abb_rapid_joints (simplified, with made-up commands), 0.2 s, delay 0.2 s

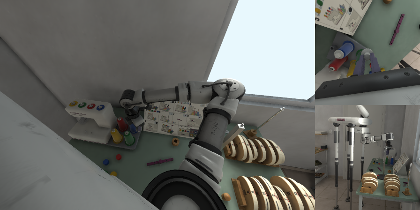R joints 11 103 -95 128 -83 80 140, 479 297 953, 3 -2 -100, -41 -91 1, 17. Torso joints 686. Base. Head 29 46. Camera 241 39 1479, 61 33 -72, 48 -88 0
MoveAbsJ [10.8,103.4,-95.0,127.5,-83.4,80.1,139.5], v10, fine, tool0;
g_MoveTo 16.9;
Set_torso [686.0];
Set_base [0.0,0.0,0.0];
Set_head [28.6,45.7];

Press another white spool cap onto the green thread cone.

MoveAbsJ [-1.1,100.5,-97.1,121.9,-86.3,80.0,134.9], v300, fine, tool0;
g_MoveTo 0.5;
Set_torso [688.1];
Set_base [0.0,-0.1,0.0];
